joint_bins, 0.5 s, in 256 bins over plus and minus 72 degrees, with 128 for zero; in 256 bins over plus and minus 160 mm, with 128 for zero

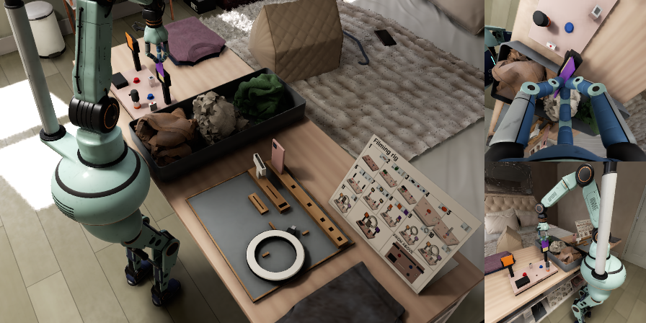R joints -20 12 111 -1 53 36, 398 145 1064, -3 1 -100, 96 -28 -3, 0, tips 0 -11 147, 6 3 146, -6 3 146. Torso joints 306. Base. Camera -570 -1036 2098, 53 42 -74, 62 -79 -1

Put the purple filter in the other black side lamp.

128 130 130 128 125 128 0 128 128 128 128 128 128 128 128 128 128 128 128 128
